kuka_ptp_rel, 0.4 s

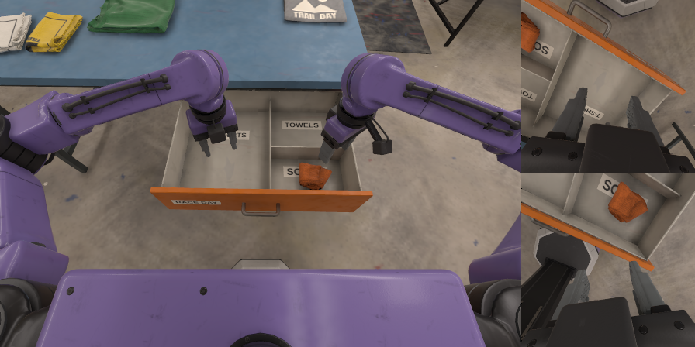R joints 85 57 98 122 -51 -116 69, 419 -180 958, 0 0 -100, 59 -81 0, 56. L joints 83 40 99 115 -52 -119 -47, 430 101 957, 0 0 -100, -32 95 0, 55. Torso joints 735. Base. Head 0 63. Camera 113 0 1431, 45 0 -89, 0 -100 0

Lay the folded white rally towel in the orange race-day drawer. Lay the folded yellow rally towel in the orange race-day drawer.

R: PTP_REL {A1 0.08, A2 -0.25, A3 -0.07, A4 -0.11, A5 0.05, A6 -0.09, A7 0.19}
L: PTP_REL {A1 -0.11, A2 0.20, A3 0.08, A4 0.05, A5 -0.05, A6 0.05, A7 -0.19}
SET_base({forward 0.3, left 0.0, turn_left 1.16})
